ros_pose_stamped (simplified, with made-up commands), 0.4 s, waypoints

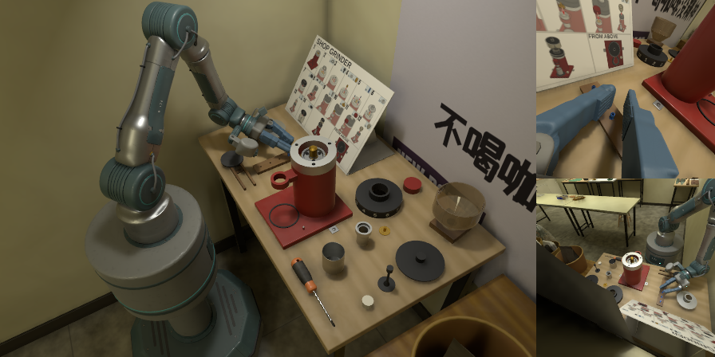R 504 142 61, 69 -58 -44, -64 -77 1, 18. Base. Camera 206 -814 980, 15 67 -73, 94 -32 -10
pose: {position: {x: 0.5043, y: 0.1423, z: 0.0611}, orientation: {x: 0.799, y: -0.287, z: 0.495, w: 0.185}}
gripper: {position: 0.0176}
base: {forward: 0.0000, left: 0.0000, turn_left: 0.000}

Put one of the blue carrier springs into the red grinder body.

pose: {position: {x: 0.5038, y: 0.1447, z: 0.0551}, orientation: {x: 0.807, y: -0.264, z: 0.493, w: 0.190}}
base: {forward: 0.0000, left: 0.0002, turn_left: 0.000}
